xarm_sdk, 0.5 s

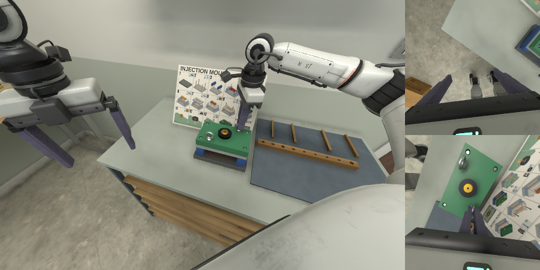R 458 -329 143, 0 0 -100, 93 -38 0, 7. L 436 115 224, 0 0 -100, 0 -100 0, 128. Base. Camera 145 -33 488, 65 -28 -70, -39 -92 0
right.set_servo_cartesian([457.8, -328.8, 143.3, 179.9, 0.2, 67.8])
right.set_gripper_position(49)
left.set_servo_cartesian([435.6, 114.9, 223.8, -180.0, 0.0, 0.1])
left.set_gripper_position(850)
base.move(0.0, 0.0, 0.0)

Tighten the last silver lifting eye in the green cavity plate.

right.set_servo_cartesian([457.9, -327.8, 143.2, 180.2, -0.2, 4.8])
right.set_gripper_position(0)
left.set_servo_cartesian([435.7, 115.1, 223.5, -180.0, 0.0, 0.1])
base.move(0.1, 0.0, 0.0)
